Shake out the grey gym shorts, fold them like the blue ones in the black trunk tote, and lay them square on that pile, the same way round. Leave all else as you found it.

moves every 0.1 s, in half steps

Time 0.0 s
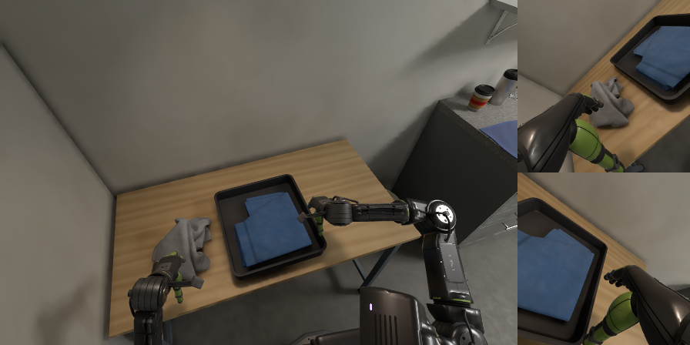C548 R543711383500600500486500599096t515488623i521606624m504606625r487607622l472604602e622676360 L432701329499600500514500401096t515512623i521394624m504394625r487393622l472396602e430707252

R503498499 L503498499
B502504502
B506514508
B512528515
B518540522
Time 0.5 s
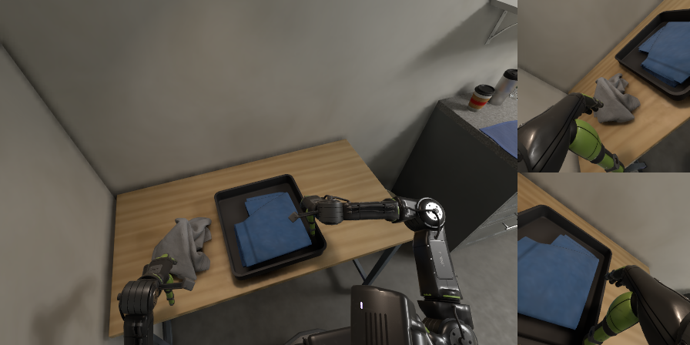C548 R532711384500600500483500599096t515488623i521606624m504606625r487607622l472604602e614676362 L423700327499600500517501402096t515512623i521394624m504394625r487393622l472396602e425707251

B521547526
B522550528
B522549526
B519543523
B514533518
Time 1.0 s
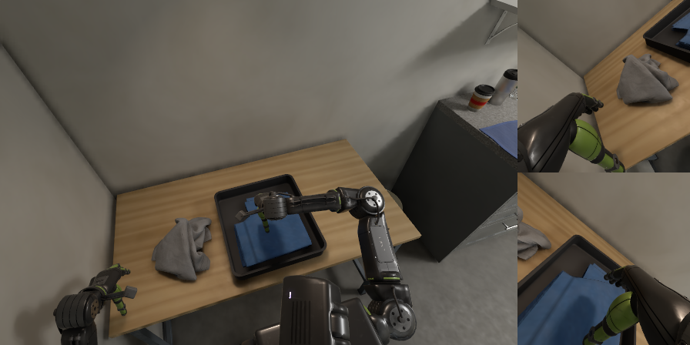C548 R492712388501600499474501596096t515488623i521606624m504606625r487607622l472604602e577676374 L389702320500600500527500404096t515512623i521394624m504394625r487393622l472396602e399707245

B508520511
hold
hold
hold
hold
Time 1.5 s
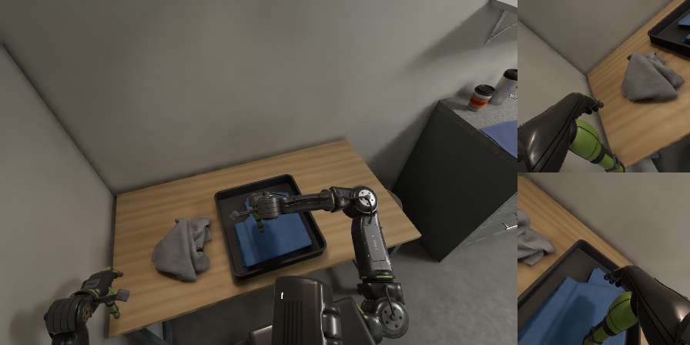C548 R490711387500600500473500596096t515488623i521606624m504606625r487607622l472604602e571676376 L387701319499600500528501404096t515512623i521394624m504394625r487393622l472396602e395707243

hold
hold
hold
hold
hold
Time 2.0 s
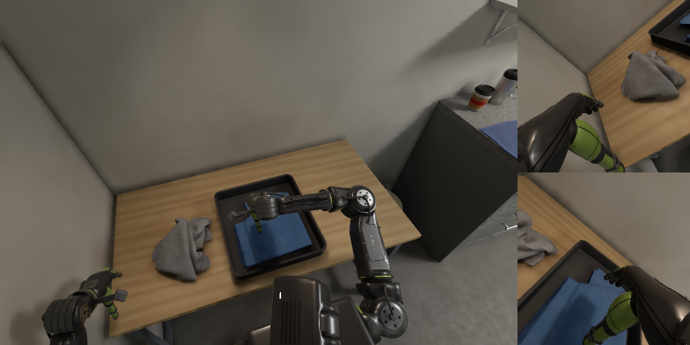C548 R488711387500600500473501596096t515488623i521606624m504606625r487607622l472604602e570676376 L386701319499600500528500404096t515512623i521394624m504394625r487393622l472396602e395707243

hold
R496498499502500501500t500508501i500493501m500492500r500492500l500494503
R489498498t500512501i500488501m500488500r500488500l500491505
R479500495506498502500t500513501i500486501m500488500r500488500
R468500493509498504500t500512500i500489500m500488500r500488500l501494503
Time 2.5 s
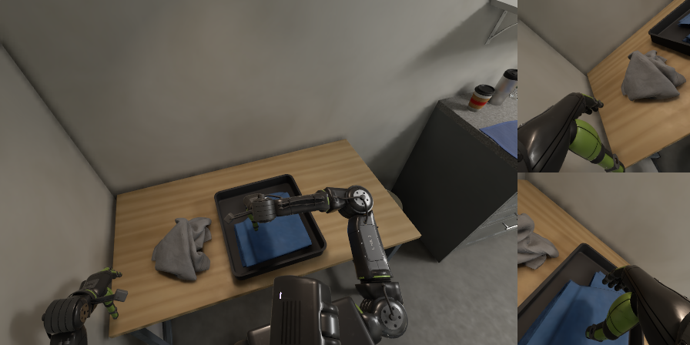C548 R485712387499600503472497596077t515501624i521592626m504594625r488594622l472596607e568676375 L386701319499600500528500404096t515512623i521394624m504394625r487393622l472396602e395707243

R455502491512498503500t500512500i500489500m500488500r500488500l501492503
R448506491514496505500t500512500i500489500m500488500r500488500l501490502
R446508490515496506500t500512500i500489500m500488500r500488500l500489501
R448510491515496506500t500511500i500489500m500488500r500489500l500488500
R450512492515496506500t500504500i500498500m500499500r500495500l500493500
